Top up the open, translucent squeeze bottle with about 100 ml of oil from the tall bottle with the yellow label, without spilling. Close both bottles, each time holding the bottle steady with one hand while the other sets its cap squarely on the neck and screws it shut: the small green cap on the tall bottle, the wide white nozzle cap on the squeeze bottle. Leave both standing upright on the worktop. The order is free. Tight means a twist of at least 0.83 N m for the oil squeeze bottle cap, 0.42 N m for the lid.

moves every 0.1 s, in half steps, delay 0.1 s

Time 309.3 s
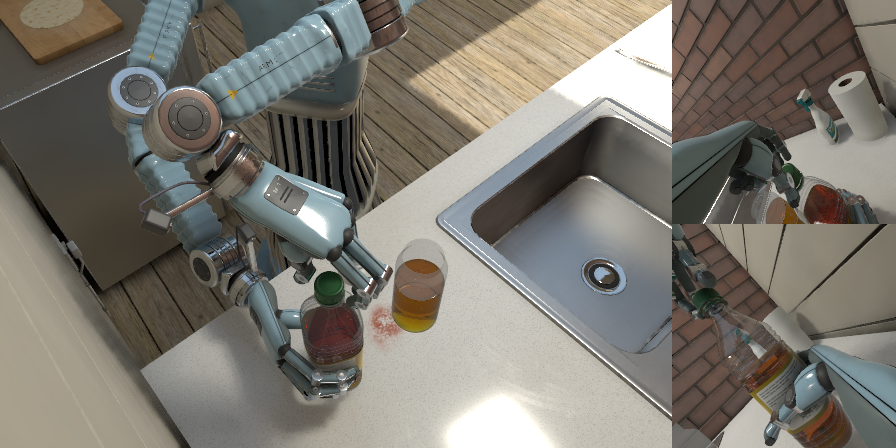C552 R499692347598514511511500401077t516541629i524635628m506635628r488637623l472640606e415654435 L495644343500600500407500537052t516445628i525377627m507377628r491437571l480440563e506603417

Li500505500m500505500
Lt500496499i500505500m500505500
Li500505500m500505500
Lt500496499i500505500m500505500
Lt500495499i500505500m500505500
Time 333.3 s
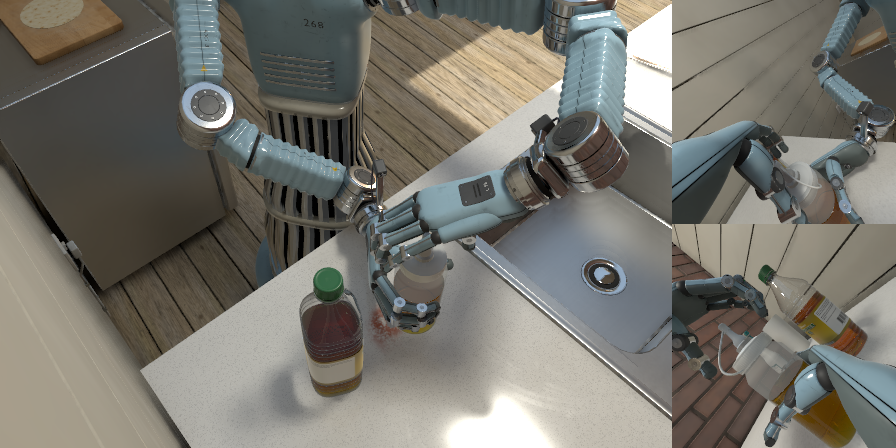C552 R534691369594500466466500406067t516540628i525623627m506623627r489627623l472639606e440665438 L528662370501600501599498515099t516469628i525354628m506353628r489353622l472350606e583619439

R498500501 L499500503498412501500
L497500503498424501500
L494498502497436503500
L496498501499442503500
L496498501498442501500
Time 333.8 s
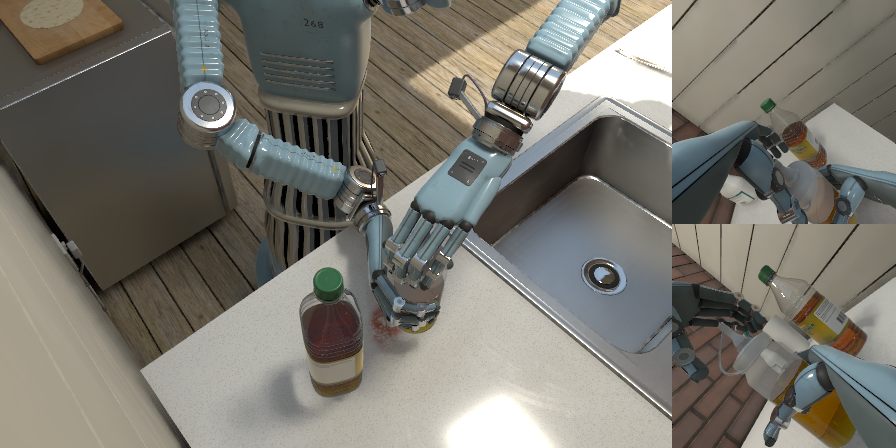C552 R534691369594500466466500406067t516540628i525623627m506623627r489627623l472639606e440665438 L527663370501600501562499578099t516469628i525354628m506353628r489353622l472350606e593611460

L496500501500442500500
L496498500500440500500
L497500497500432500500
L497500497500418500500e462506425
Rl501499500 L499498496499406498500
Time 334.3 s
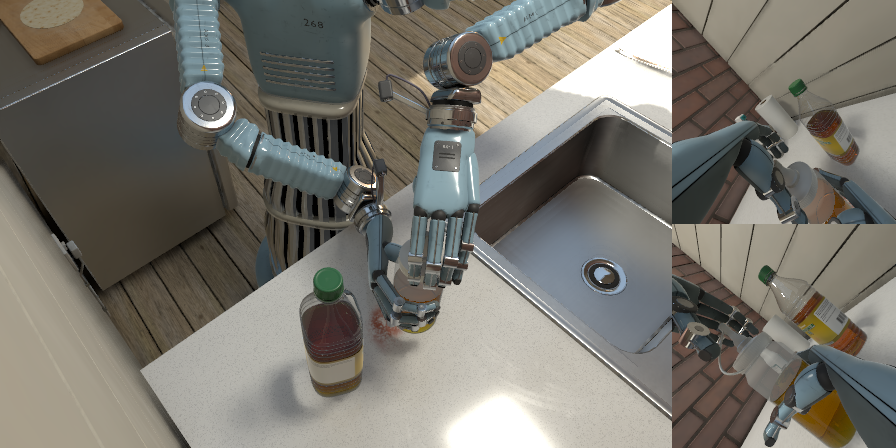C552 R534691369594500466466500406067t516540628i525623627m506623627r489627623l472639606e440665438 L527663370499600501505499600099t516469628i525354628m506353628r489353622l472350606e591611456

R497498499 L499496496499402498500
L497498499499426498500
L497500503500466496500
hold
L501502504
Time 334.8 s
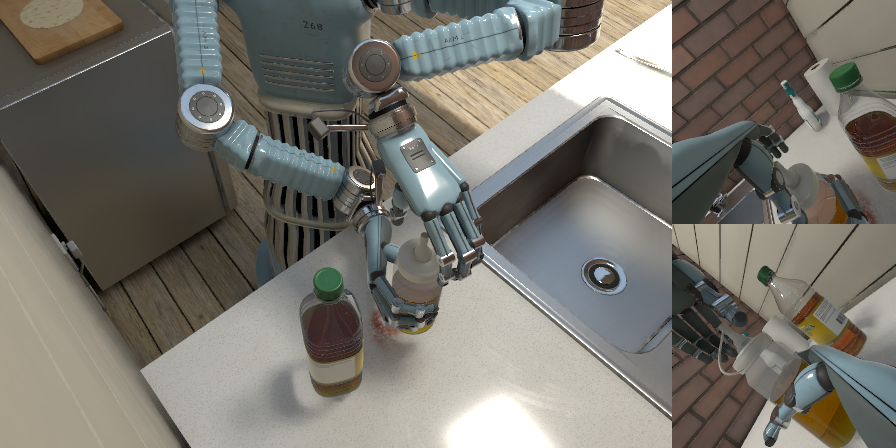C552 R533691369594500466466500406067t516540628i525623627m506623627r489628623l473638606e440665438 L526662369500600499446501584099t516469628i525354628m506353628r489353622l472350606e576613433

hold
hold
hold
hold
hold
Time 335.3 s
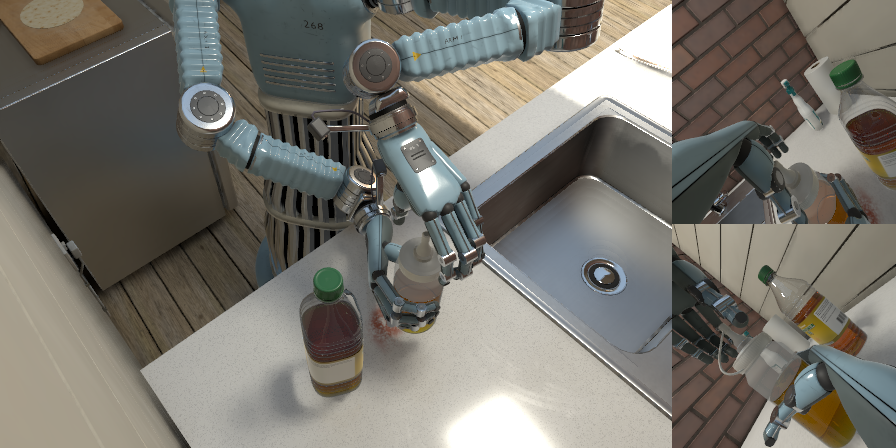C552 R534691369594500466466500406067t516540628i525623627m506623627r489627623l473638606e440665438 L527662370500600500446500584099t516469628i525354628m506353628r489353622l472350606e575613433

L498524501501500502500t500495499i500504500m501505500r500505500l500505500
L497544499e498512494
L497542499500500500500i500504500m500505500r500505500l500504500e498510494
Rt499508501 L499528503t500499499i500505500m500505500r500505500l500504499
L499514503m500505500r500505500l500505500
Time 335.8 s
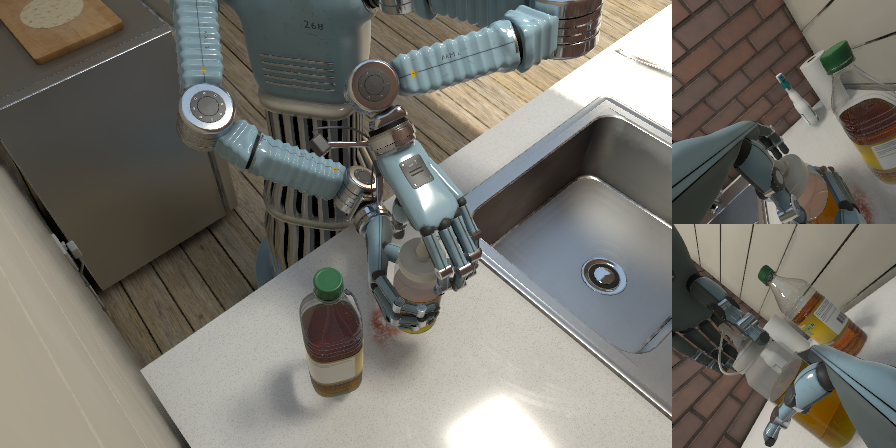C552 R533691369594500466466500406067t516540628i525623627m506623627r489627623l473638606e440665438 L526670369500600500446500584091t516466629i525358628m507359627r489358622l473356606e575615432

Lt500497499i500505500m500505500r500505500l500504500
Lt500497500i500505500m500505500r500505500l500505500
Lt500496500i500505500m500505500r500505500l500505500
Lt500496500i500505500m500505500r499505500l500504500
Lt500501500i500505500m500505500r499505500l500504500
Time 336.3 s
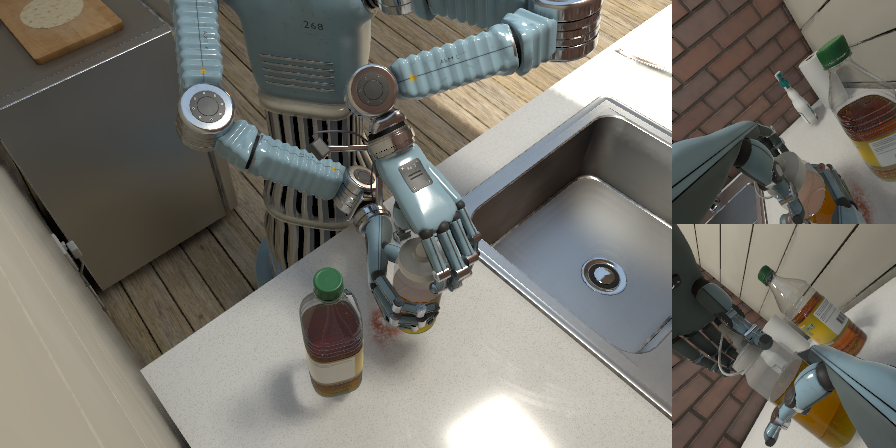C552 R533691369594500466466500406066t516540628i525623627m506623627r489627623l473638606e440665438 L526671370500600500446500584079t516462627i525366627m507367627r489367622l473365606e575616432

Li500505500m500505500r500505500l500504500
Li500505500m500505500r500505500l500504500
Li500505500m500500499r500505500l500504500
Li500505500m500499500r500505500l500504500
Lt500498500i500501500m500501500l500504500
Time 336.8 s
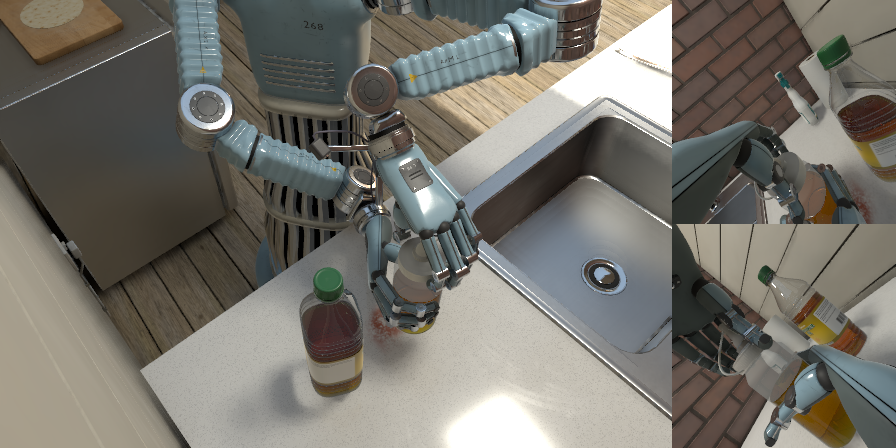C552 R533691369594500466466500406066t516540628i525623627m506623627r489627623l473638606e440665438 L526671369500600500446500584075t516464627i525373627m507371627r488375622l473371606e575616432

L501500502500506500500t500492501i499504500m500504500
L501500502500536500500t500486502i499508500m500506500
L499500503500568500500t500486502i499510500
L501502504500582500500t500486501i500512499m500507499r500502500l500502500
L501502504500586500500m500508499l500503500
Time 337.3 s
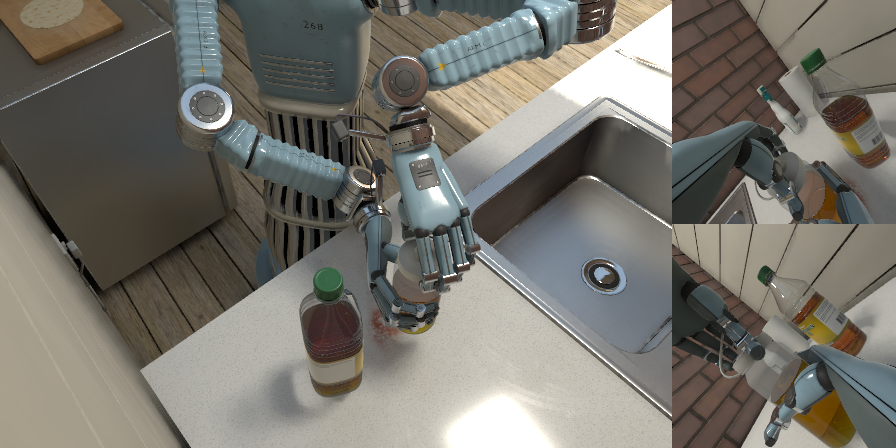C552 R533691369594500466466500406066t516540628i525623627m506623627r489628623l473638606e440665438 L526671370500600501478499598069t516458628i525373627m506372627r489377622l473374606e583615440

L500504504501580502500
L501504502501574502500i499512500
L501504502499566503500
L501502502499556503500
L503502501498552501500
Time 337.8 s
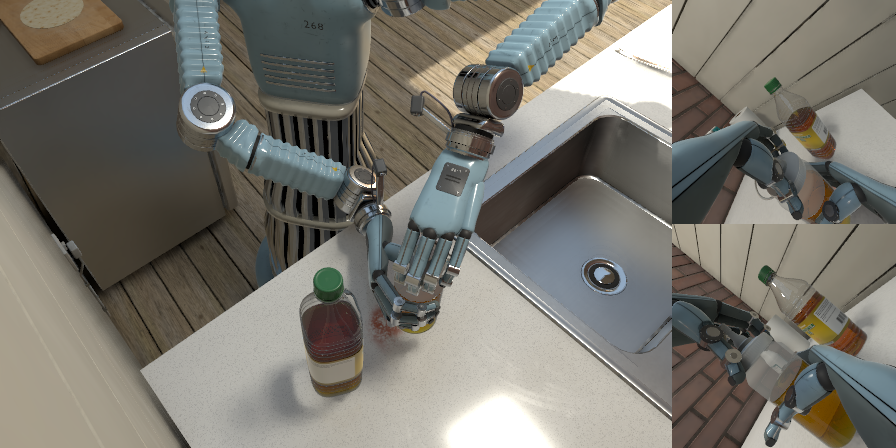C552 R534691369594500466466500406066t515540628i525623627m506623627r489628623l473638606e440665438 L527671370500600501546499589068t516457628i525373627m506372627r489379622l473377606e593612459

L502502499498550501500
L502502499500552500500
L502504499500556500500
L502504499500560500500
L500502500500572500500
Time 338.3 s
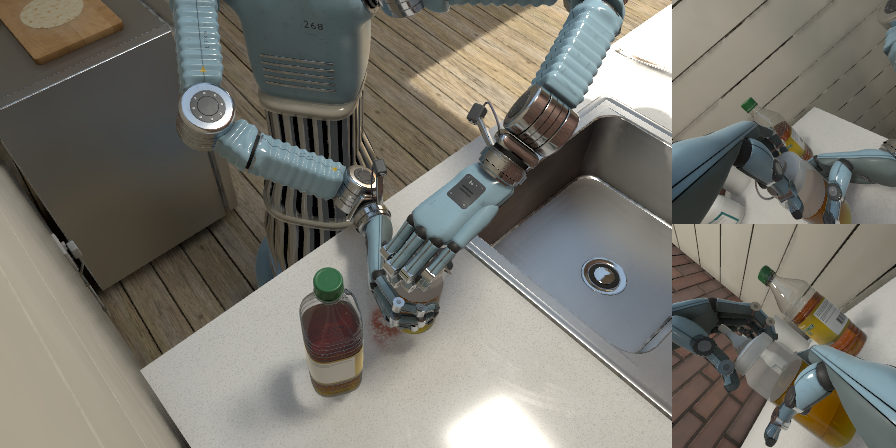C552 R533691369594500466466500406066t515540628i525623627m506623627r489627623l473638606e440665438 L527671370501600500584499554068t516457628i525373627m506372627r489379622l473377606e592614455

L500502500501582502500
L500502500501586502500
L500502500500586500500e419538397
L499504498501584497500
L500504500501574497500
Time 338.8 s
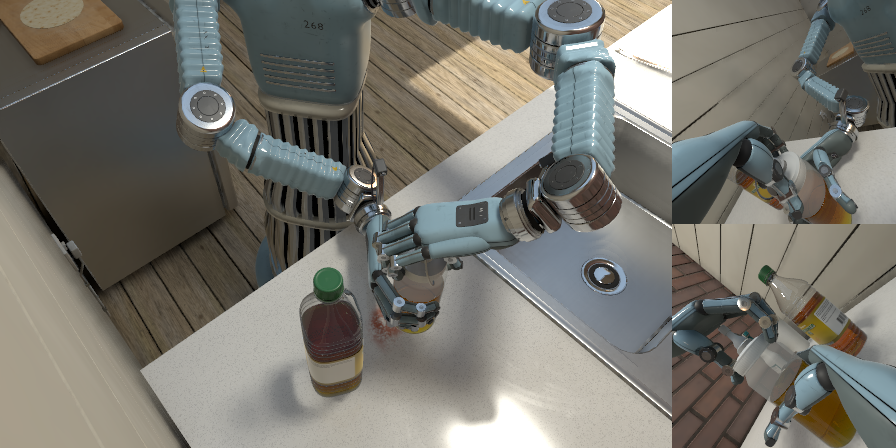C552 R534691369594500466466500406066t516540628i525623627m506623627r489627623l473638606e440665438 L528671370499600499598501480068t516457628i525373627m506372627r489379622l473377606e578625433

L498502501502544499500
hold
hold
R501500502 L501502502
Lt500493501i499509500m500506500
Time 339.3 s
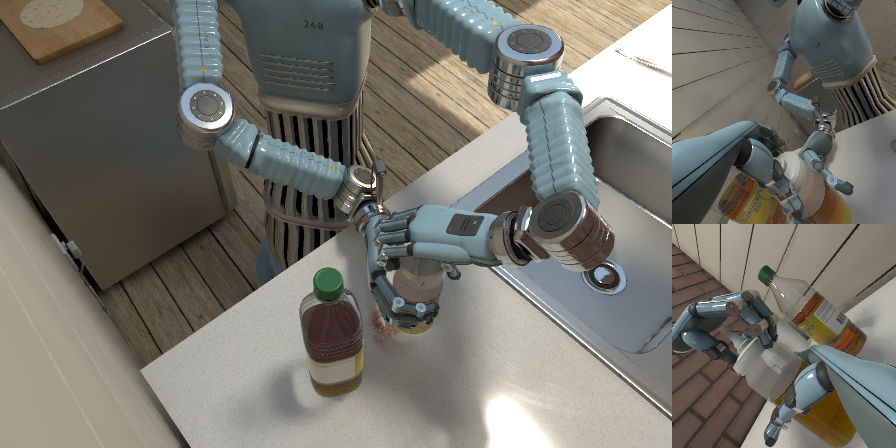C552 R533691369594500466466500406066t516540628i525623627m506623627r489627623l473638606e440665438 L527671370499600500589501454068t516457628i525373627m506372627r489379622l473377606e562628420

Lt500498500i500503500m500502500
R500500500 Lt500501500i500499500m500499500r500499500l500499500
Lt500503500i500497500m500497500r500496500l500496500
Lt500505499i500494500m500494500r500493500l500493500
Lt500511500i500480499m500486499r500477501l500475500
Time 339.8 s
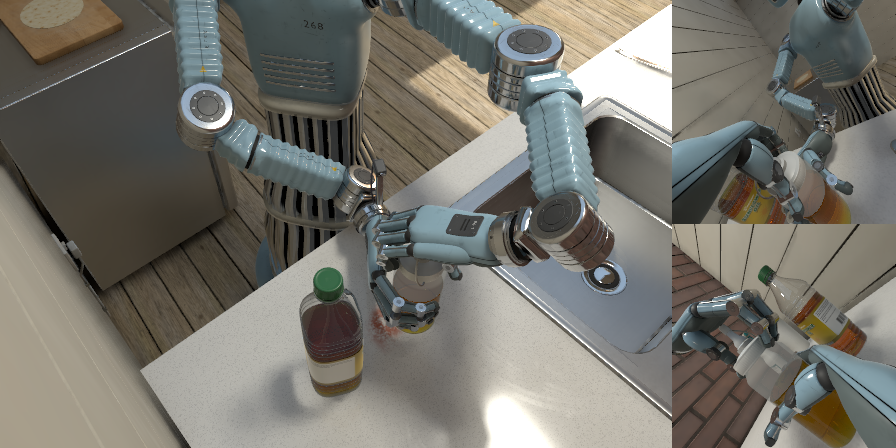C552 R533691369594500466466500406066t516540628i525623627m506623627r489627623l473638606e440665438 L528671370500600500589500454074t516460628i525370627m506369627r489376622l472374607e562628420

L501500502t500512498i500483500m500483500r500479500
Lt500504499i500490500m500489500r500484499
Lt500501501m500496500
Lt500499502r500498500
Li500501500
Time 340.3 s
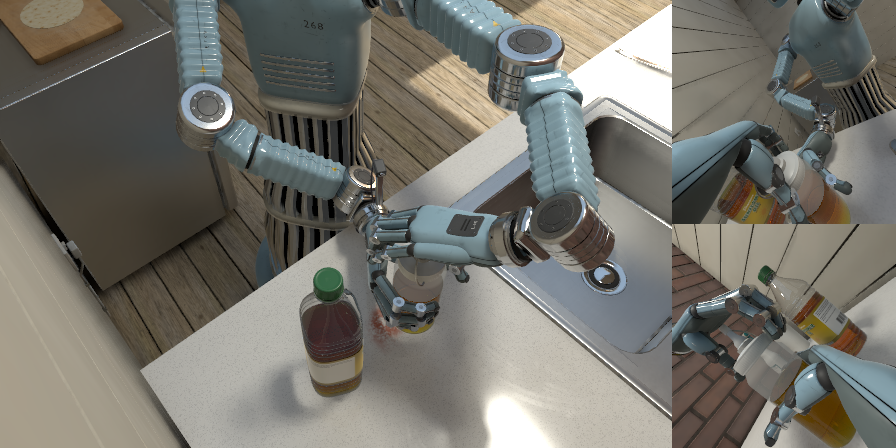C552 R533691369594500466466500406066t516540628i525623627m506623627r489627623l473638606e440665438 L528672370500600500589501454099t517469628i525353628m507353627r489353622l472350606e562628420

hold
Lt499500500
Rt501508501l499499501
L498496501
L498486501
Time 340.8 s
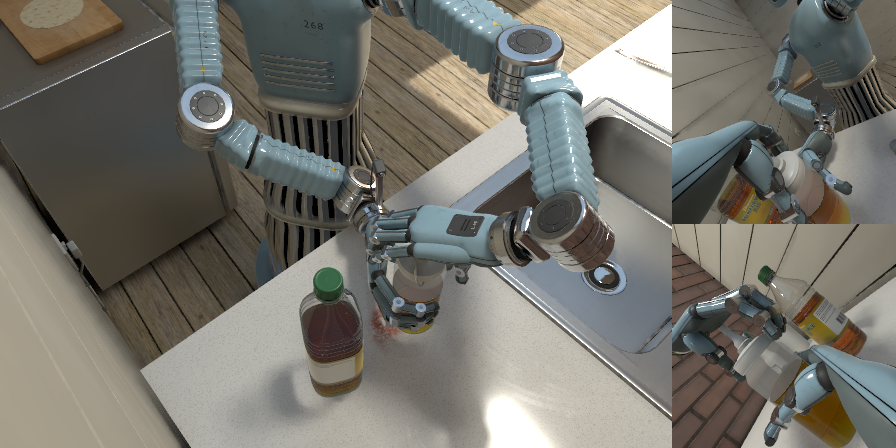C552 R533691369594500466466500406066t516541629i525623627m506623627r489627623l473638606e440665438 L528672370500600500589501454099t516469629i525354628m507353627r489353622l472350607e562628420

L500476500
L500466500
L498466501500492500500
Re502500499 L498480501499462498500e565478545
L501492502499432498500e606474585
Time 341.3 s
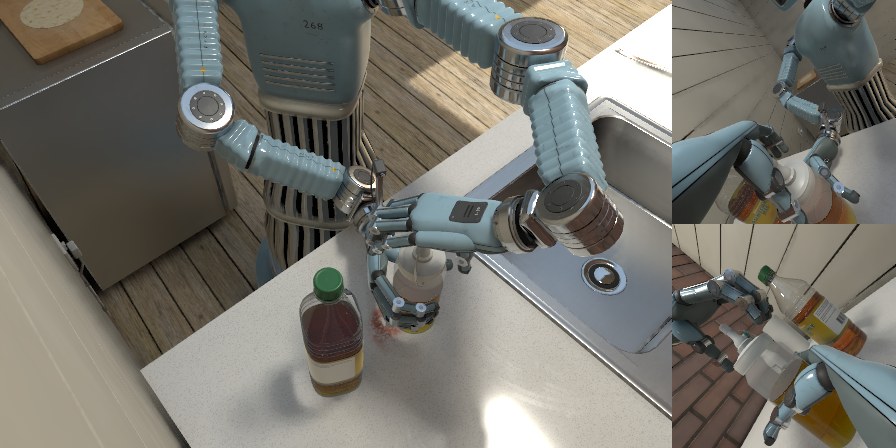C552 R533691369594500466466500406066t517541629i525623627m506623627r489627623l472638607e440665438 L527664369500600500592500460099t516469629i525354628m506353627r489353622l472350607e563625421

L502498506501418502500e608470606
L499498503499412503500
L496500501499410503500
L497498503498412501500
L499500503498422501500
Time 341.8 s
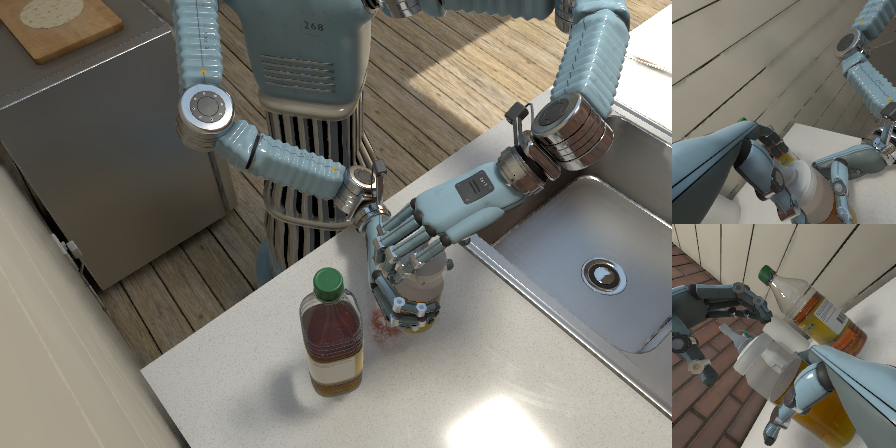C552 R534691369594500466466500406066t517541629i525623627m506623627r489627623l472638607e440665437 L528664370501600501592498539099t516469629i525354628m506353627r489353622l472350607e588616447

Rt499507500l501500500 L496498501499434503500
L496500501499440503500
L496500501498444501500
L496498501498444501500
L497498499500442500500
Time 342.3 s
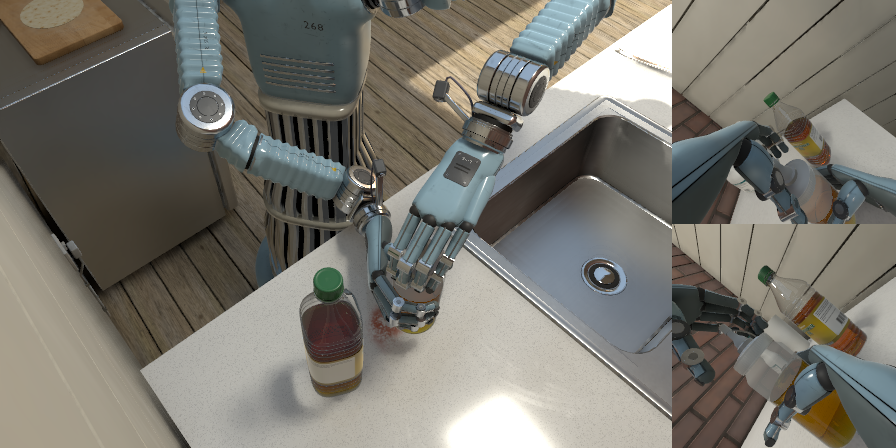C552 R533691369594500466466500406067t516540628i525623627m506623627r489627623l473639607e440665437 L527664370501600501552499585099t516469629i525354628m506353627r489353622l472350607e593611460

L497500499500434500500
L497500497500422500500
L497498497499416498500e459504417
L499498496499414498500
L499498498499438498500
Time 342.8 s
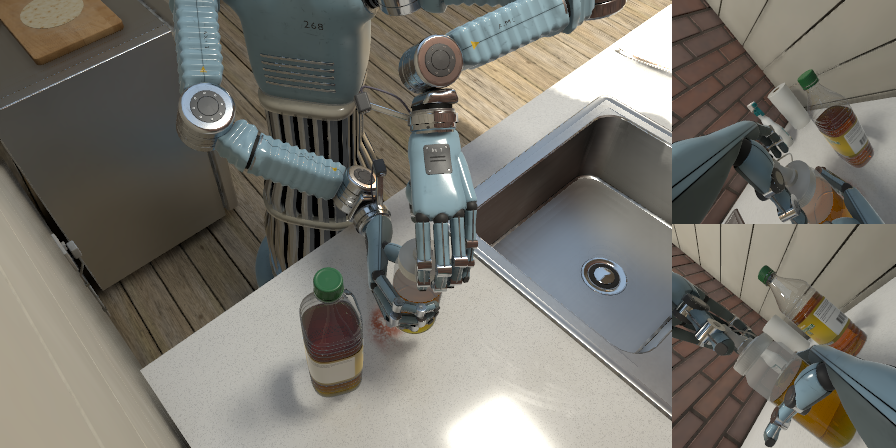C552 R533691369594500466466500406067t516540628i525623627m506623627r489627623l473639607e440665438 L527664370499600501484499599099t516469629i525354628m506353627r489353622l472350607e588612449

L498500501499474498500
hold
hold
hold
L498502501502500499500
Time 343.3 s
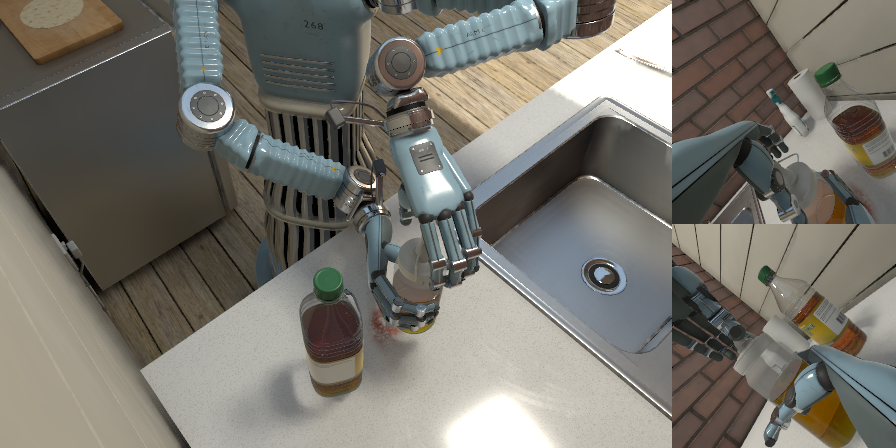C552 R533691369594500466466500406067t516540628i525623627m506623627r489627623l473639607e440665438 L527664369500600499465500594099t516469629i525354628m506353627r489353622l472350607e581613440

L498506501t501497499i500505500m500505500r500505500l500505500
L494520500t501495498
L491534499i500505500m500505500r500505500l500504499
L494534500i500505500m500505500r500505500l500504499
L498526501i500505500m500505500r500505500l500504500
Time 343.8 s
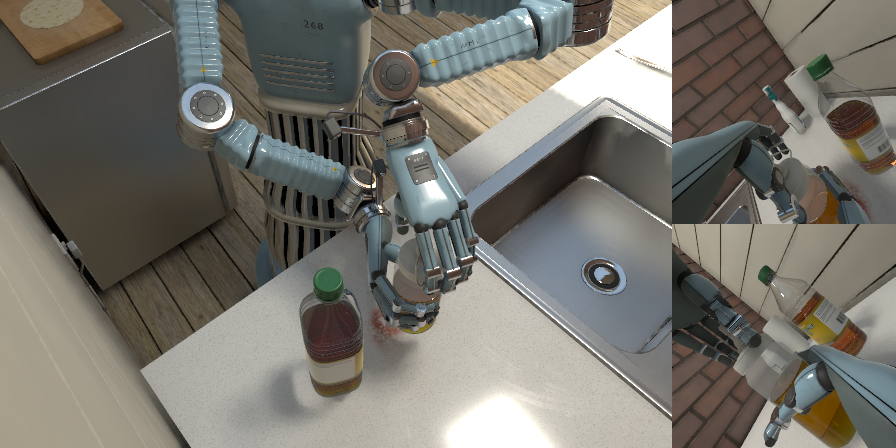C552 R533691369594500466466500406067t516540628i525623627m506623627r489627623l473639607e440665438 L525669369500600500465500593090t516466629i525359628m506359627r489358622l473356606e581614438

Lt500497499i500505500m500505500r500505500l500505500
Li500505500m500505500r500505500l500505500
Lt500495500i500505500m500505500r500505500l500504500
Lt500496500i500499500m500505500r500505500l500504500
L499500503t500499500m500505500r500505500l500504500
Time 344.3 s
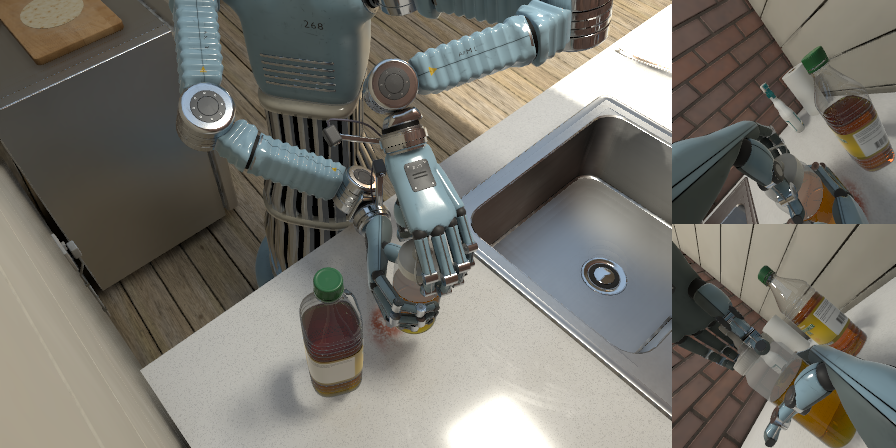C552 R533691369594500466466500406067t516540628i525623627m506623627r489627623l473639607e440665438 L525672369500600500465500594079t516462627i525366627m506367627r489366622l473364607e580616437

Lt500502500i500499500m500505500r500505500l500504500
Lm500505500r500505500l500504500
Lt500495501i500503500m500501500r500501500l500501500
Lt500489501i499507501m500502500
Lt500484501i499510501m500504500
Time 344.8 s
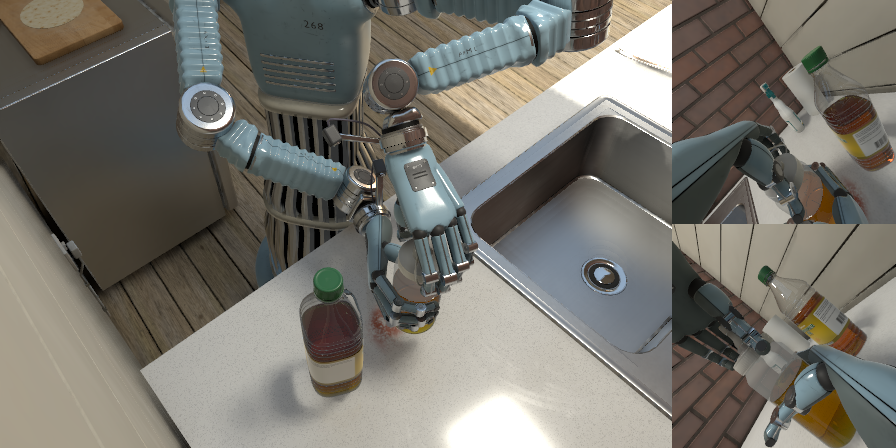C552 R533691369594500466466500406067t516540628i525623627m506623627r489627623l473639607e440665438 L525672369500600500465500594076t516460628i525365627m506371627r489372622l473369607e580616437

Lt500486501i499510501m500506500
L500500500500508500500t500486501i500512501m500508500r500502500l500502500
L500500500500528500500i500512500m500509499
L501502502500544500500
L499502503498552501500
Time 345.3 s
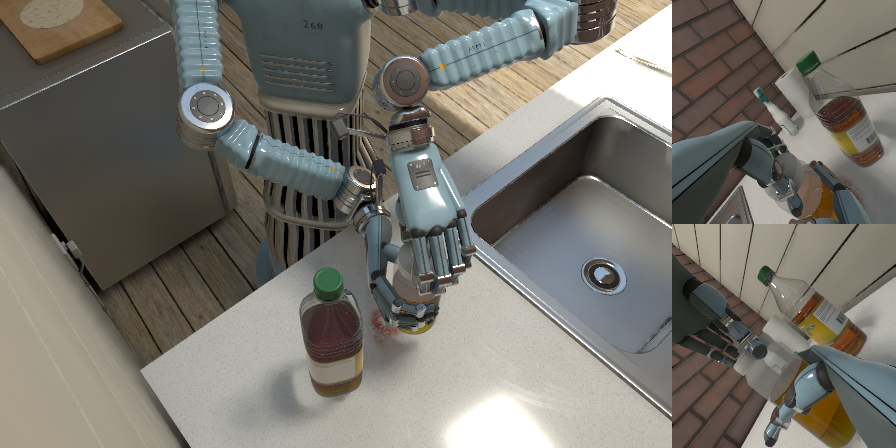C552 R533691369594500466466500406067t516540628i525623627m506623627r489627623l473639606e440665438 L525671370500600501478499598069t516455628i524367628m507370627r489373622l473370607e583615441

L499502503498554501500
L500502504498554501500
L500502504498554501500
L500502504500554500500
L500502504501552502500
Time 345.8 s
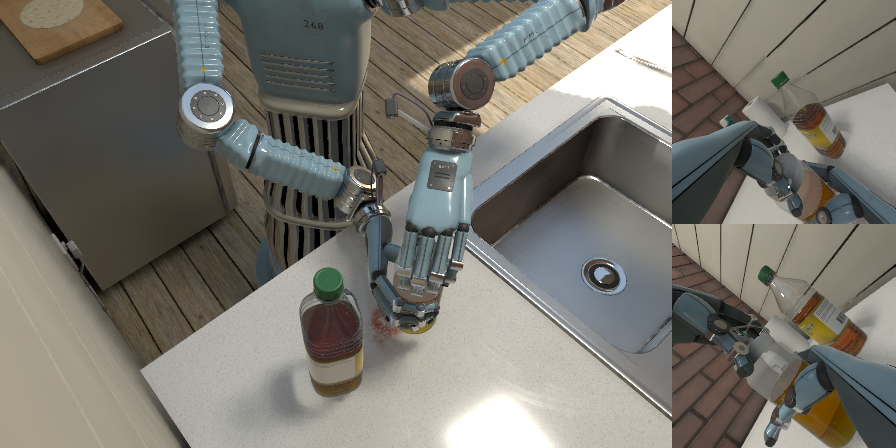C552 R533691369594500466466500406067t516540628i525623627m506623627r489627623l473639606e440665438 L526672371501600501529499596069t516455628i524367628m507371627r489373622l473370607e592612456

Rt501508501m500494498r500497501l499500500 L500502504499552503500
L501502504498552501500
L503502503498552501500
L501502502499550503500t495489500m500508500
L497502503499534503500
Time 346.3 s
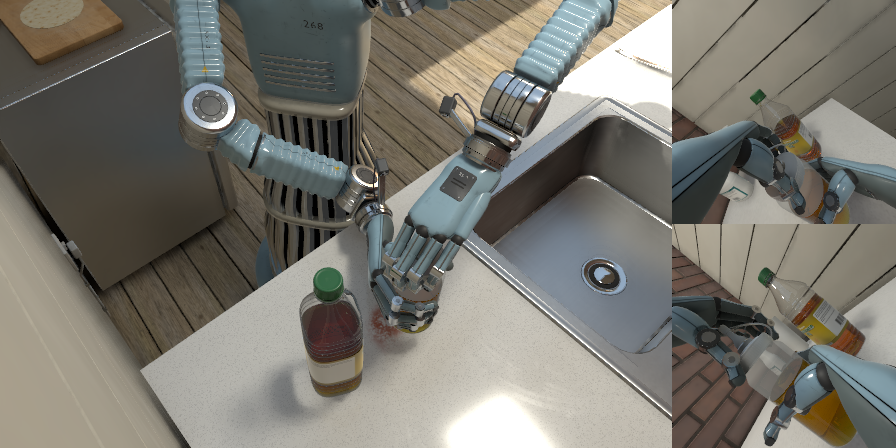C552 R533691369593500464464500407065t516541629i525623627m506622626r489627623l472640606e441665438 L526671371501600500568499573069t521454629i523366627m506371627r489373622l473370607e593612459

hold
hold
Lt493489500i502513501m501507500
Rt500506500i499492500m500497499 Lt495492500i501510501m501505500
Rt500502500i500497500m500499500r500499500l500499500 Lt498497500i501503500m500502500
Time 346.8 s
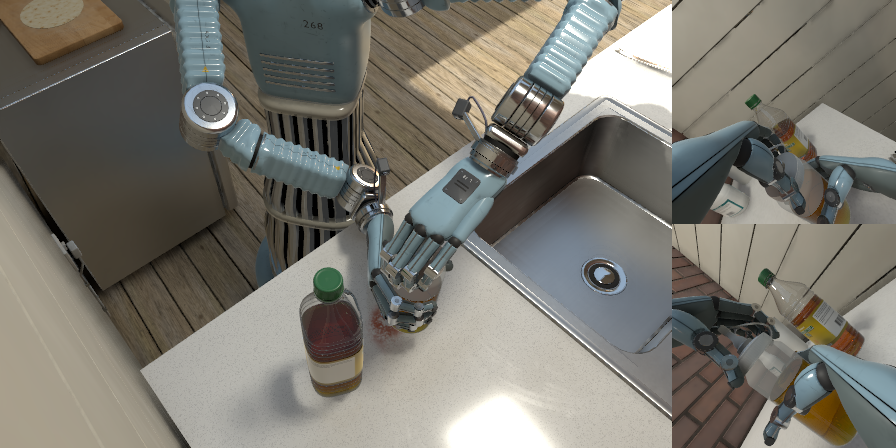C552 R533691369593501463463499407065t517541629i525623627m506622626r489626623l472640606e441665438 L526671371500600500574500568069t520454629i523365627m505372627r489373622l473370607e593613458

Rt500500501i500501500m500501500r500501500l500501500 Lt500501500i500499500m500499500r500499500l500499500
Rt500499501i500503500m500503500r500504500l500503500 Lt500503500i500497500m500497500r500496500l500496500
Rt500496500i500504501m500505500r500505500l500506500 Lt500505500i500496500m500495500r500494500l500495500
Rt500490499i500528500m500529500r500519499l500513498 Lt498512500i501487500m501487499r500483499l501484501
Rt500483496i499535498m500534499r500523499l499515495 Lt496519497i502487500m501483500l500484500
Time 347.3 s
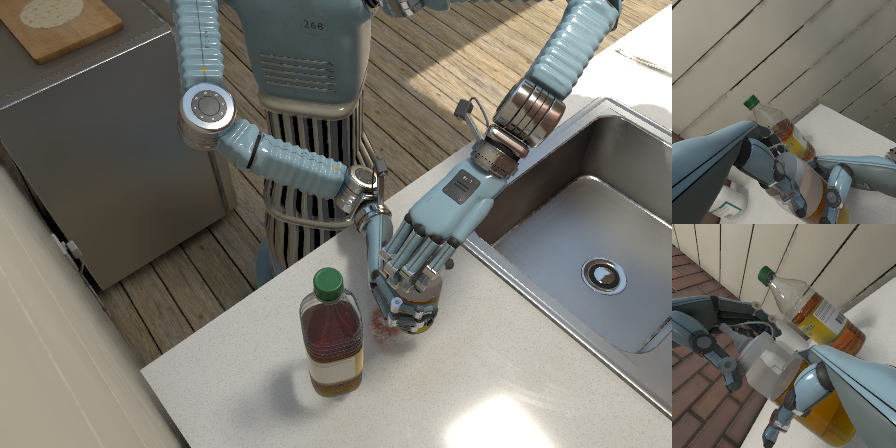C552 R533692369594500465465500406074t516537629i525629627m506627626r489631624l472646605e440665438 L526672371500600500575500566079t521459629i522360627m505367627r489368622l472366607e593613458

Rt500485497i499529497m500523500l500507498 L498498501t496507497i502493500m501488500r500489500l500490500
Rt500492498i499507499r500510499l500501500 Lt497503498i502501500r500494501l500499501
Ri500496502m500499501r500505500l500500499 Li501503500l500498499
Ri500494502r500503500l500500499 Lt500498500r500498500
Rt499500500l501498501 Lt500500498
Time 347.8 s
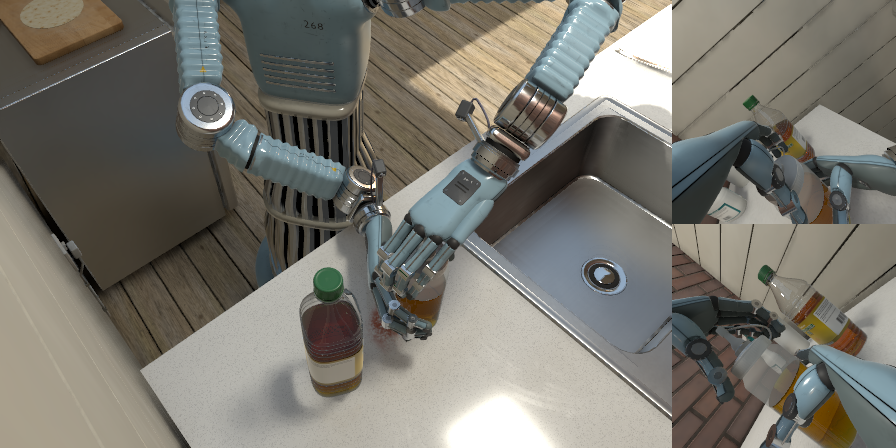C552 R533691369594500466466500406108t517524627i524658627m507656627r489655623l472657602e440665438 L526672371500600500576500565100t516469629i525352627m506353627r489352623l472351607e592613457

Rt500499500
hold
Rl499502498
hold
hold
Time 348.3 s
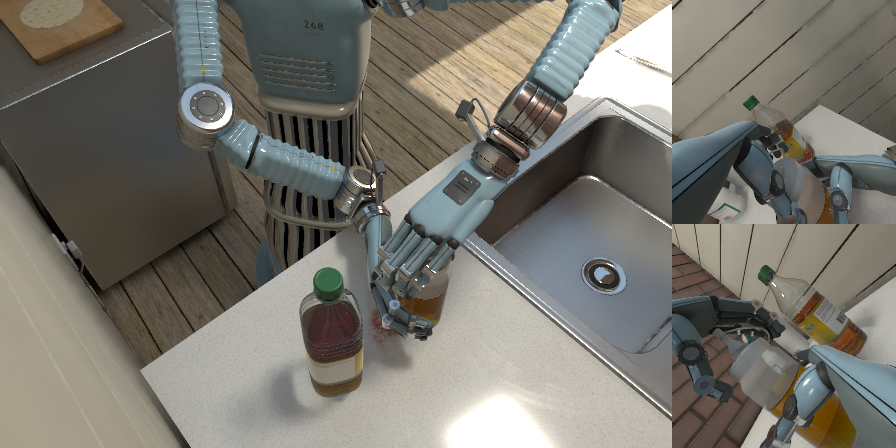C552 R533691369594500466466500406108t516523627i524656627m507655627r489656623l473652606e440665438 L526672371500600500576500565100t517469626i525353627m506353627r489352622l472350606e592613457

hold
Rl499504496 L498496501
Rl499505496 L498484501
R499498503l499506495 L500468500
R490498506 L500442500
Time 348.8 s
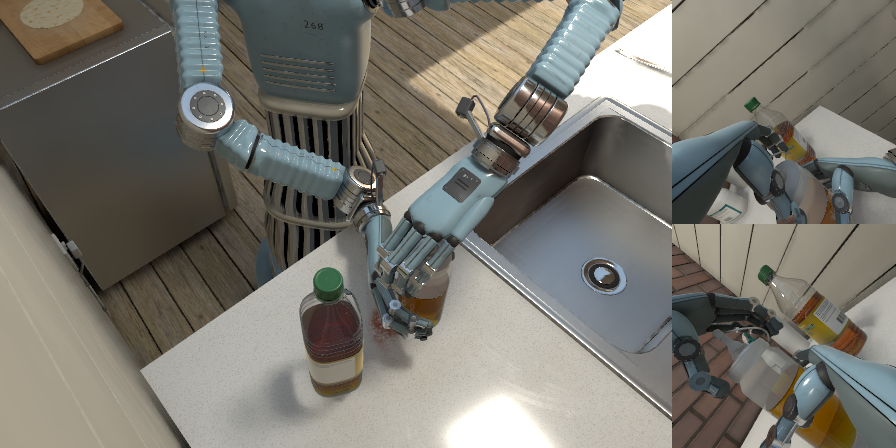C552 R533691369594500466466500406108t516523627i524656627m507655627r489656623l473654605e440665438 L526669371500600500576500565100t517469626i525353627m506353627r489352622l472350606e592613457

R475496508l499501499 L501420502
R456496515 L499410503
R440494522 L498414501
R434494524l500501499 L498436501
R438492522 L498458501
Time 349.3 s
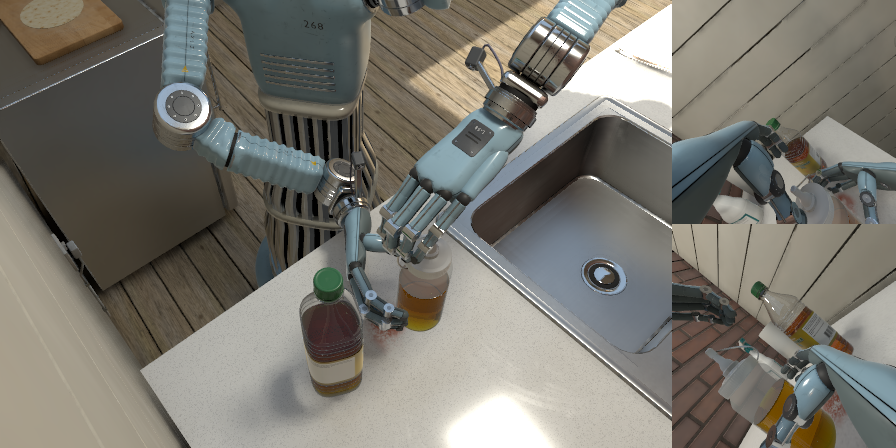C552 R523690373594500466466500406108t516523627i524656627m507655627r489656623l472654605e430664437 L526648371500600500576500565100t517469626i525353627m506353627r489352622l472350606e592610459

R453494516 L498480501
R470496512 L500494500
R485498506
hold
R500500500
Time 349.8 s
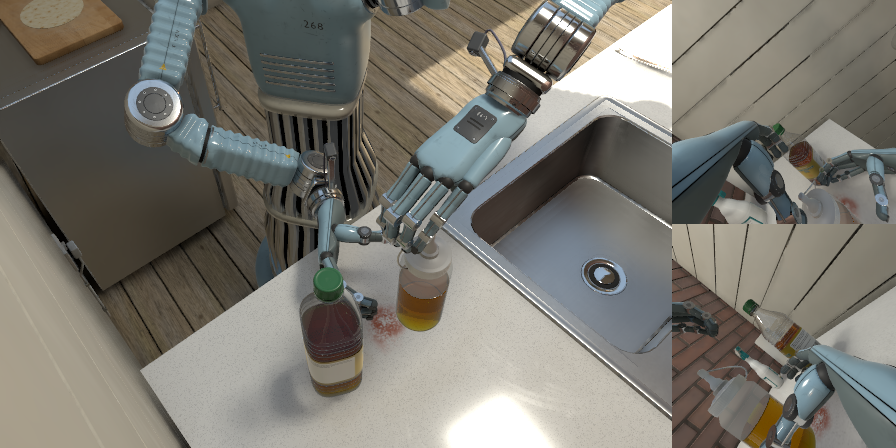C552 R513689376594500466466500406108t516523627i524656627m507655627r489656623l473654605e419662437 L526644371500600500576500565100t517469626i525353627m506353627r489352622l472350606e592609458

hold
hold
hold
hold
hold
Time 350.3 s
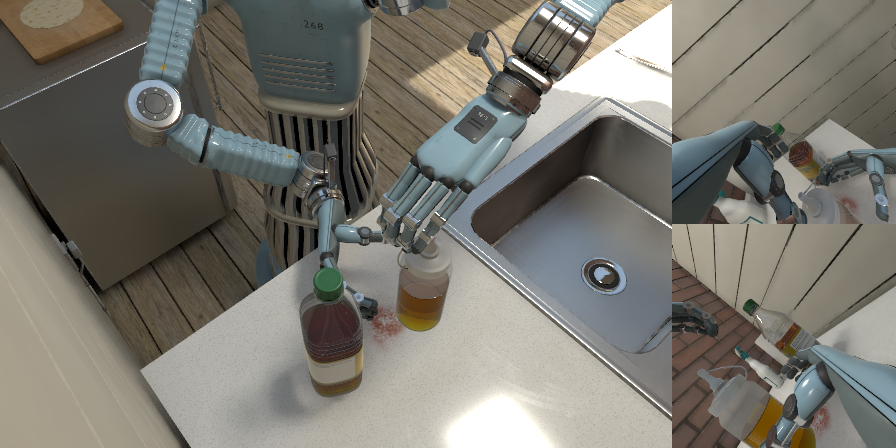C552 R513689376594500466466500406108t516523627i524656627m507655627r489656623l473654605e419662437 L526644371500600500576500565100t517469626i525353627m506353627r489352622l472350606e592609458

hold
hold
hold
hold
hold
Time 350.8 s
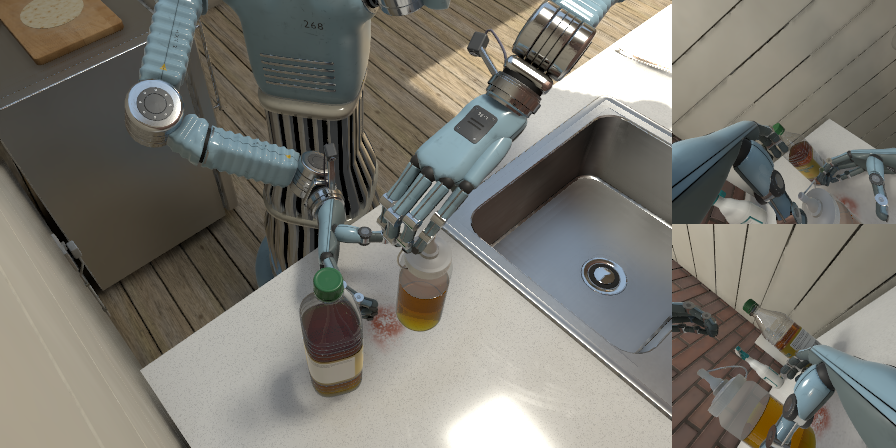C552 R513689376594500466466500406108t516523627i524656627m507655627r489656623l473654605e419662437 L526644371500600500576500565100t517469626i525353627m506353627r489352622l472350606e592609458

hold
hold
hold
hold
hold
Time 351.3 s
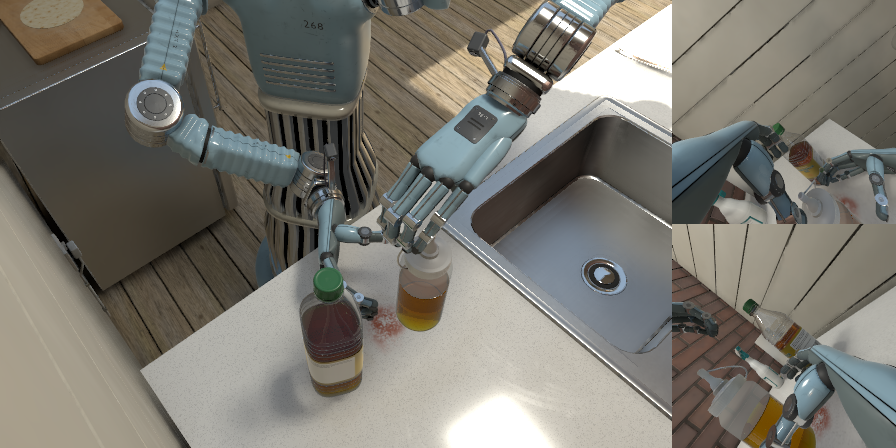C552 R513689376594500466466500406108t516523627i524656627m507655627r489656623l473654605e419662437 L526644371500600500576500565100t517469626i525353627m506353627r489352622l472350606e592609458

done
